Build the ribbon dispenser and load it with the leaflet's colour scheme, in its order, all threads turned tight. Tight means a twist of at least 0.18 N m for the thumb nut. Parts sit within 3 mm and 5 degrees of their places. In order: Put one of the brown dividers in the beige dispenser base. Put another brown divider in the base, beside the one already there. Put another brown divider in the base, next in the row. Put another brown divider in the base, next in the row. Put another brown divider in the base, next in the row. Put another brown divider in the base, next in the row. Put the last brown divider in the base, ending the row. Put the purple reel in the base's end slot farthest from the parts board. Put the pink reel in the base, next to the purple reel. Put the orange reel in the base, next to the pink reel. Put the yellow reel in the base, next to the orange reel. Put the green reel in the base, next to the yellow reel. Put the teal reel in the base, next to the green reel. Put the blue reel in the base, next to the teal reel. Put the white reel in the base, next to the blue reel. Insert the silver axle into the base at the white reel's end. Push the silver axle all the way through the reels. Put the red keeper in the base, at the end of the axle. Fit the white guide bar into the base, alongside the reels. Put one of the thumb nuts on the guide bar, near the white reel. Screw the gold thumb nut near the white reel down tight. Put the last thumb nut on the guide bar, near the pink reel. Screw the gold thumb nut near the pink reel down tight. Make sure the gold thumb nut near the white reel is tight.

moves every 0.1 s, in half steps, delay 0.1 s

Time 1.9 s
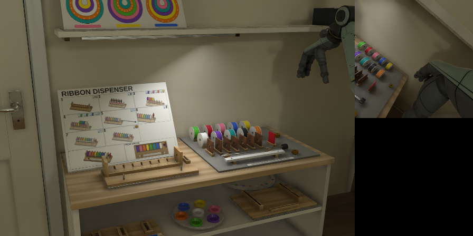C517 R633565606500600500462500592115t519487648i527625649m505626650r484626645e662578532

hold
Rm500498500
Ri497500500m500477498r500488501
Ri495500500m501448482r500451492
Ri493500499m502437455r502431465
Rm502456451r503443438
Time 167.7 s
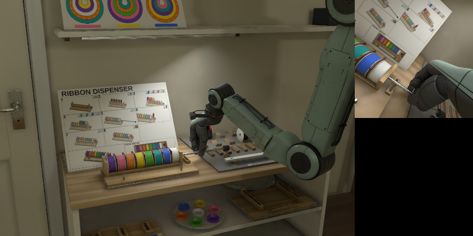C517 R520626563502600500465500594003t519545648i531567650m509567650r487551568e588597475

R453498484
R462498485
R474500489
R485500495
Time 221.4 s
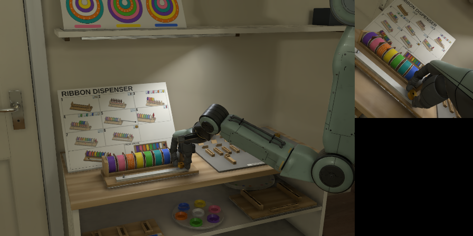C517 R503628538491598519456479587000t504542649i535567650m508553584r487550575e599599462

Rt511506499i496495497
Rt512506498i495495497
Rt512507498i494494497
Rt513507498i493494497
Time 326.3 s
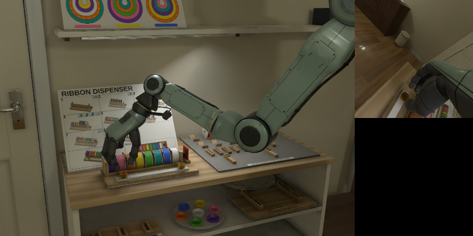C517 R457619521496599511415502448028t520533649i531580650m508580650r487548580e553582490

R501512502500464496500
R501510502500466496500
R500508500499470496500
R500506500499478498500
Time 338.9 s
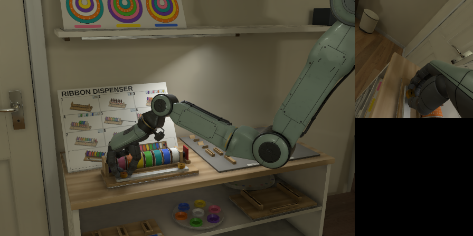C517 R457628522494599514400494499012t515539648i531574650m508567648r487552568e565590480

hold
R500500500500500500500
hold
hold
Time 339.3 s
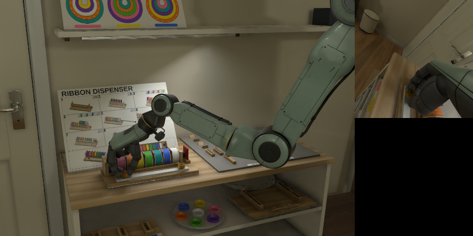C517 R457628522494599514400494498012t516539648i532574650m508567648r487552568e565590480

Rt515529489i495481493
R500500500500500500500
hold
Ri497480492m500496498
Ri498479491m500502501
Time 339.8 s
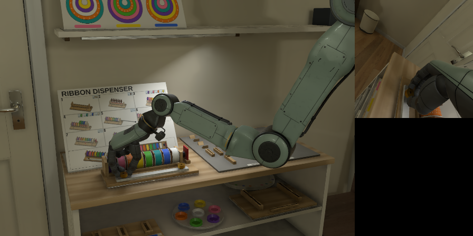C517 R457627523493599514400494498010t519540648i530575650m508562646r487552568e565590480

Rt512527489i497479492m500497498
hold
Rt507517495i498487496m500498499
Rt501503500i501498500m500503502
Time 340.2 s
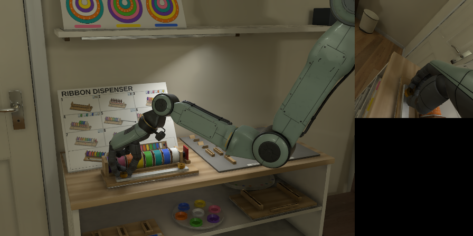C517 R457627523493599514400494498008t520540648i530576650m508559644r487552568e565590480

Rt500499500i501500500m500504502
Ri500501500
Rt501500499m500504501
Ri500501499
Rt502497500i500504500m500508502
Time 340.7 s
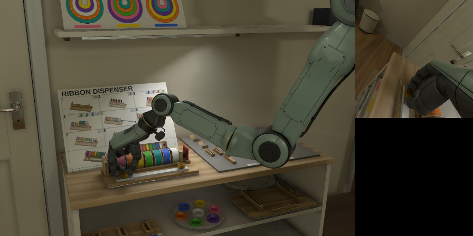C517 R457627522493599514400494499014t518537648i531578651m507562645r487552568e565590480

Rt502495500i500505500m501517504r500498505
Rt502495500i500503500m501519504r500499506
Ri499500500m501510503r500499506
Rt499500501i499498500m500502501r500499506
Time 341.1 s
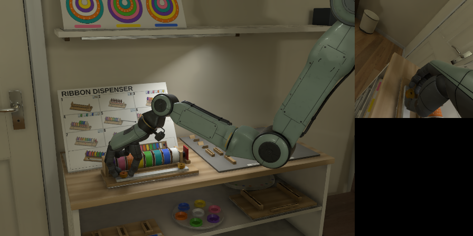C517 R457628522494599514400494498030t520532648i531582650m508580649r487551573e565590480

Ri500498500r500498505
Rr500498504
hold
hold
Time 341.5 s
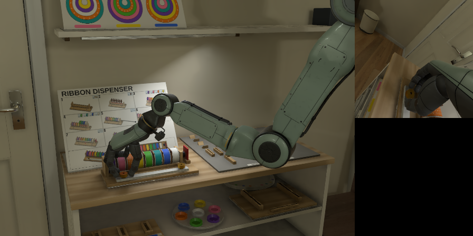C517 R457627522494599514400494498028t520533649i531580650m508580650r487548579e565590480

R500486496499500498500r500500501
R502472493
R507470497499496498500
R521478505499490498500
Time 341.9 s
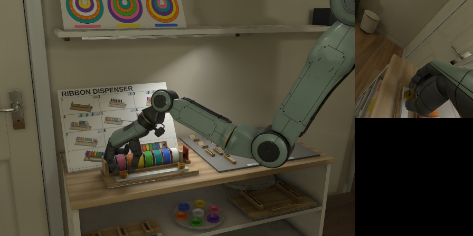C517 R458623521495599513400495497028t519533649i531580650m508580650r487548580e564590480

R545488517501480497500
R566496526500470496500
R576500531498464494500
R577502533498464494500
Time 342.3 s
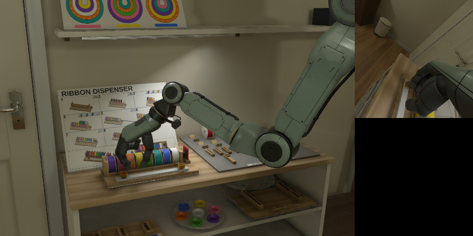C517 R469621525494599513402497480028t519533649i531580650m508580650r487548580e568591482

R579504532500464494500
R579504532500462494500
R579502532499462492500
R578502530499464492500
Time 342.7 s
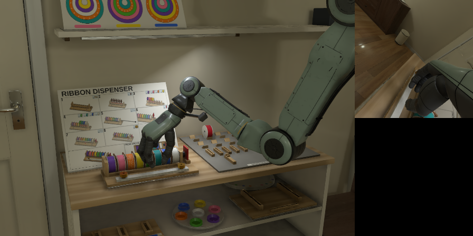C517 R488622532495599512413501450028t519533649i531580650m508580650r487548580e573591488

R571502528500466494500
R563502525500470494500
R546502519500478494500
R528502513499486496500
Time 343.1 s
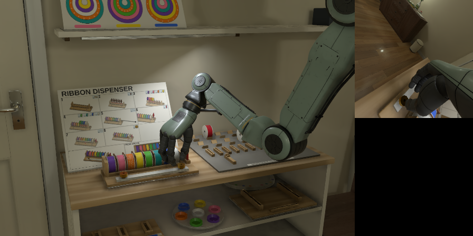C517 R501622537495599511425503434028t519533649i531580650m508580650r487548580e575591492

R513500506499494496500
R505500502
hold
hold
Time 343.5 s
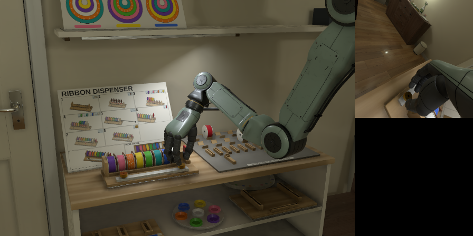C517 R504622538496599510428504430028t519533649i531580650m508580650r487548580e575590493

R500510500
R501522502
R499524503
R498520501
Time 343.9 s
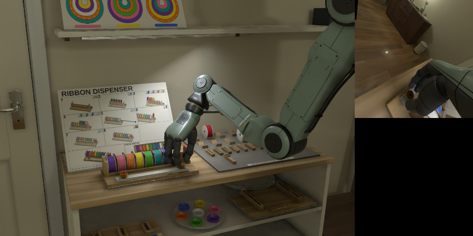C517 R504625538496599510428504430028t519533649i531580650m508580650r487548580e575590493

R500512500
hold
hold
Rt500503500i500497500m500499500
Rt500506500i500494500m500495500
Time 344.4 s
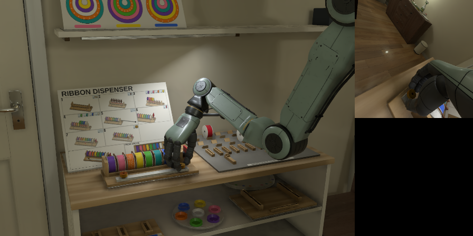C517 R504628539496599510428504430028t519533649i531580650m508580650r487548580e576590493

Ri500494500
Rt500506500i500493500m500495500
Rt500500499i499499499m500495500
Rt501507498i499495498m500498499
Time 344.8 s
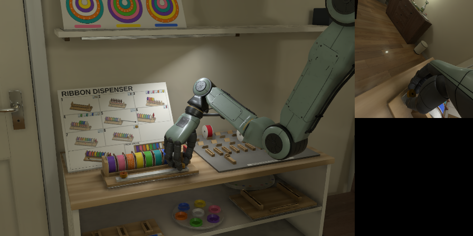C517 R504628539496599510428504430020t519537649i531575651m508576650r487548580e576590493

Rt502519494i498490497m500493497r500500497
Rt503529490i498486495m499489494r500500496
Rt502523492i498488496m499492496
R499500498t503522493r500500496
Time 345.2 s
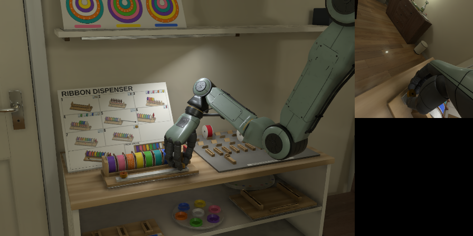C517 R504628539496599510428504430016t519539648i531573650m508574649r487548577e576590493

Rm500492497
Rr500500497
Rt504525491i497487496m500491496r500501497
Rt504529489i497485495m500489495r500501497
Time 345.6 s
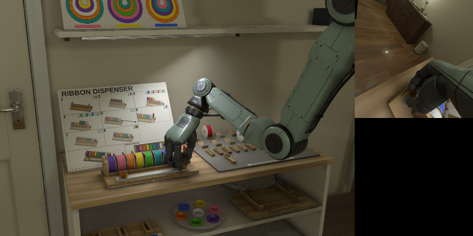C517 R504628539496599510428504431016t519538649i531573650m508574649r487548573e576590493

R500500500500504500500t504530489m500488495r500501497
R500500500501512502500r500501497
R499498498499524503500t504527490m499490496
R499498498499532503500t504523492i498488496m499492496r500501498
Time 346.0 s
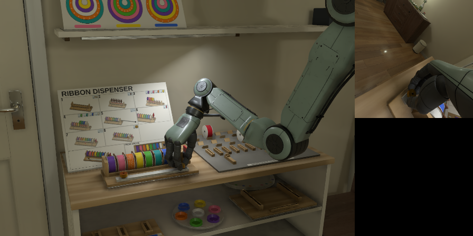C517 R504628539496599510425504434016t518539649i531573650m508573649r487550569e576591492

R499500498500536504500t506526491i497487496m499490496r500502499
R497500499500536504500t508529489i497486495m500489495
R497498499501536504500t509530489i497485495m500488495
R498498501502538506500
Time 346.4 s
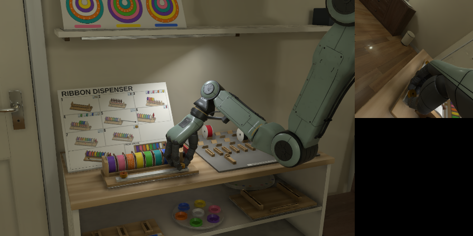C517 R504628538497599510409501458015t516539648i532572650m508574649r487552567e582594484

R498498501502538506500m500487494
R498498501502536506500i496487495
R498498501503534507500
R498498501503530507500
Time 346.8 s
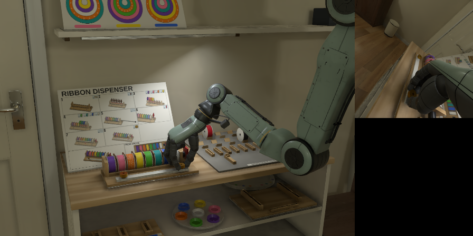C517 R504628538496599511402498481015t516539648i532571650m509575649r487552567e586596479

R498500501503522503500t511530489m498486494
R499500503503514501500
hold
Rt512530489
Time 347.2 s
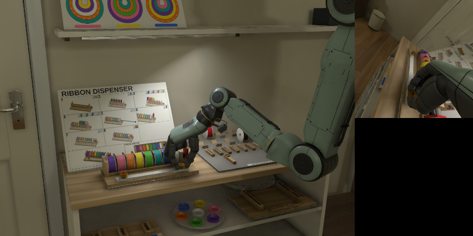C517 R504628538495599513400496498015t515539648i531572650m507574649r487552567e590598474

R499498503501502502500
Rt513531488
hold
Rt509523492i498489496m500491496
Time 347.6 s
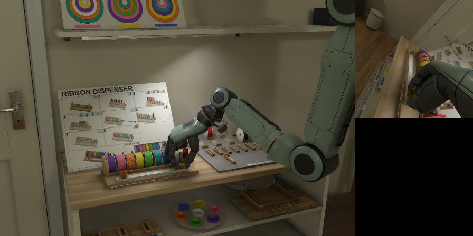C517 R504628538495599514400495499015t516539648i531573650m507573649r487552567e590598473

Rt503508498i499496499m500497499
Rt499500500i499500500m500501500
Rt500499500i499500500
R500500500i500501500m500501500
Rt501500500m500501500
Rt501498500i500503500m500503500
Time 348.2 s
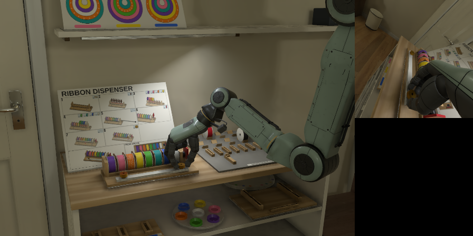C517 R504627538495599514400495499019t515536649i531575650m507574649r487552567e590598473

Rt502495499i499506499m500506500r500498503
Rt503495499i499506499m501505500r500497507
Rt503498500i500503500r500497508
Rm501500501r500499507
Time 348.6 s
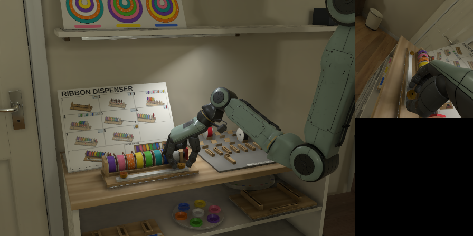C517 R504627538495599514400495499030t518531648i531581650m508580649r487549574e590598473

Ri500499500r500500505
hold
Rr500500502
hold
hold
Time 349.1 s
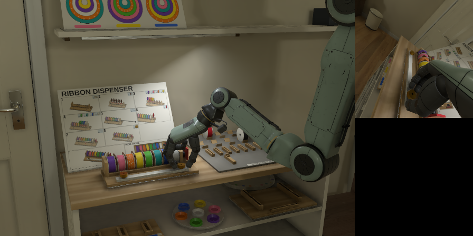C517 R504628538495599514400495499029t519532648i531580650m508580650r487549579e590598473

R500500500499494498500
R500500500499486498500
R499500503499476496500
R499500503498468494500
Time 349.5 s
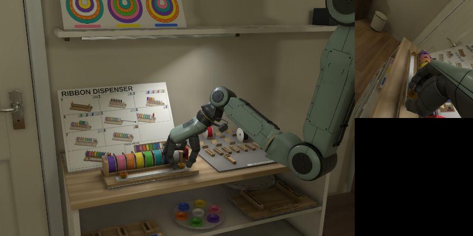C517 R504628538495599513400496491029t519532648i531580650m508580650r487549579e589597475

R499500503498466494500
R498500501498466494500
R500500500500464494500
R501500502500464496500
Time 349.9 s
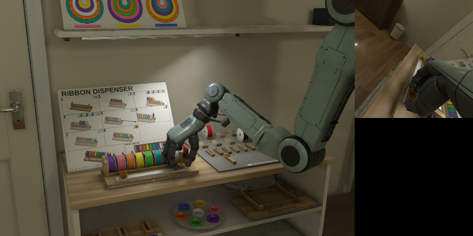C517 R504628538496599511408500462029t519532648i531580650m508580650r487549579e583595484

R501500502500464496500
R500498500500464496500
R498498501500468496500
R498500501499472496500
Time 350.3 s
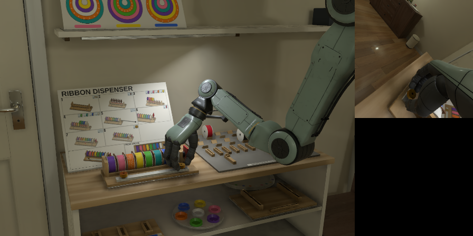C517 R504628539496599511421503439029t519532648i531580650m508580650r487549579e578592490

R500500500499480498500
R500500500499488498500
R500500500499494498500
hold
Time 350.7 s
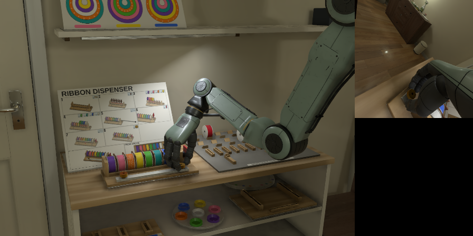C517 R503628539496599510429504430029t519532648i531580650m508580650r487549579e575590493

hold
Rt500501500i500499500m500497499
Rt500504500i500496500m500494499
Rt500504500m500495500
Rt500504500i500496500m500496500
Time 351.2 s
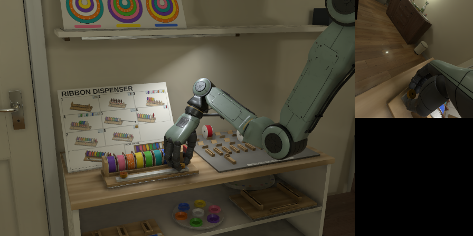C517 R503628539496599510429504430022t519535648i531577650m508575650r487549579e575590493

Rt500504500i500496500m500495500
Rt500499500i500496500m500501500
Rt501505499i499498500m500497499
Rt502517495i499494497m499492496r500500497
Rt502522493i498491496m499489495r500500496
hold
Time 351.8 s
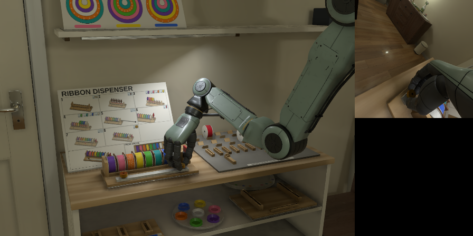C517 R503628539496599510429504430018t520537648i531574650m508573650r487549579e575590493

Ri499490497m500490496r500500497
Rr500500497
Rr500500497
Rr500501497
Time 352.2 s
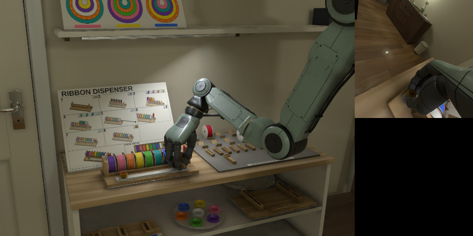C517 R503628539496599510429504430016t519538648i531574649m508573649r487549573e575590493

hold
Rr500501497
R502498499500506500500
R502498499501514502500r500501497
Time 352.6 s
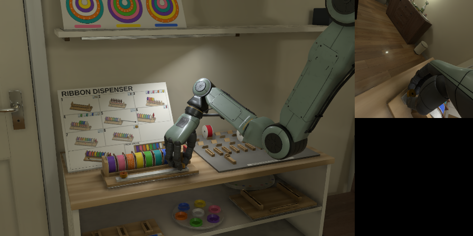C517 R503628539496599510428504431016t519538648i531574649m508573649r487550570e576591493

R502498499501524502500
R500498500499530503500
R500498500500534504500t504523492i497490497m499488495r500501499
R499498498500536504500t505525492i497489497m499487495
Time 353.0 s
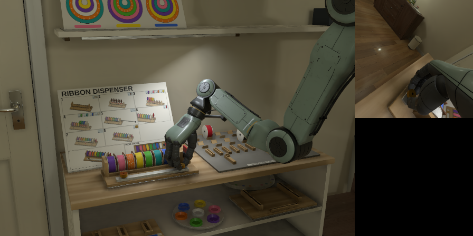C517 R504628539497599510418503443016t518538648i532573649m508573650r487551568e578592489

R499498498500538504500t507527490i497487496m499486494
R500498500502538506500t509528490
R499498498502536506500i497487495
R501500497502534506500
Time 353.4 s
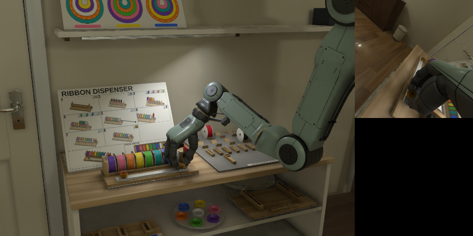C517 R504628539496599511405500468014t515539648i531573650m508571649r487552567e584595482

R503500497502532506500t511528489
R502498495502530506500
R500498494501522504500t513527490i497484494m499490495
R500498494503514501500
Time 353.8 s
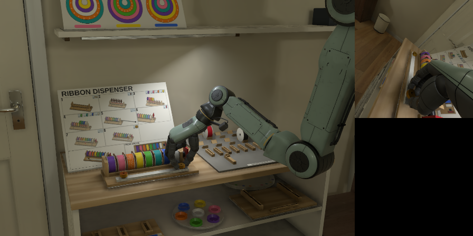C517 R504628539495599513400495494013t513540647i531574650m508569649r487552567e589597475

hold
Rt515528489
hold
hold
R499500498t516528489
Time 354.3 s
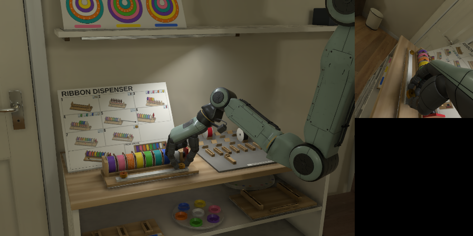C517 R504628539495599514400495498013t514540647i532574649m507569648r487552567e590598474

hold
hold
Rt516528489i496483494m500491496
Rt510517495i497490497m500495498
R499500498t499504499i499498500m500499500
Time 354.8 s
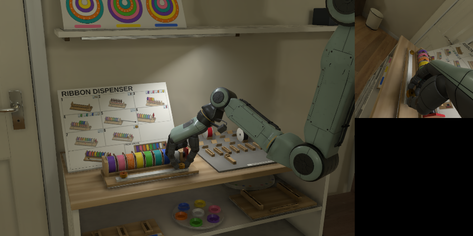C517 R504628539495599514400495498014t518539648i532574650m507569649r487552567e590598474

Rt496500500i500501500m500500499
Rt497500499m500500499
Rt499500499i500501499m500500499
Rm500501500
Rt500497500i500504500m500504500
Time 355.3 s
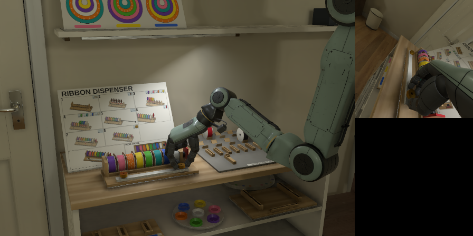C517 R504628539495599514400495499018t515537648i532576649m507571648r487552567e590598474

Rt502495500i500505500m501508500r500498505
Rt503496501i499504501m501509501r500497508
Rt503498501i499501500m501505501r500497508
Rt503500501i499499500r500499507
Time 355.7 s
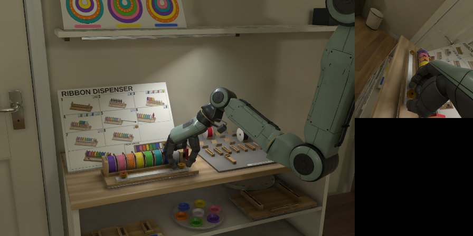C517 R504628539495599514400495499029t517532648i531581650m508580649r487549573e590598474

hold
Rr500500503
hold
Rr500500501
R500500500500498500500
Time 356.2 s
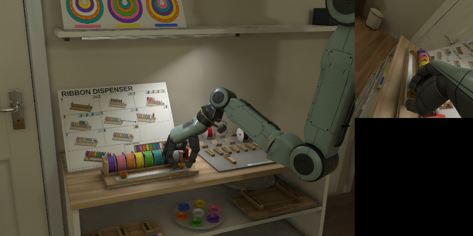C517 R504628539495599514400495499029t519532649i531580650m508580649r487548579e590598474

R499498498499492498500
R499498498499484496500
R500500500499476496500
R500502500498468494500
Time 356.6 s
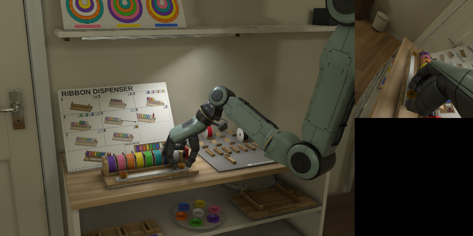C517 R504628538495599513401497487029t519532649i531580650m508580649r487548580e588597477

R498500501498464494500
R498500501498464494500
R501500502498464494500
R501500502499464496500
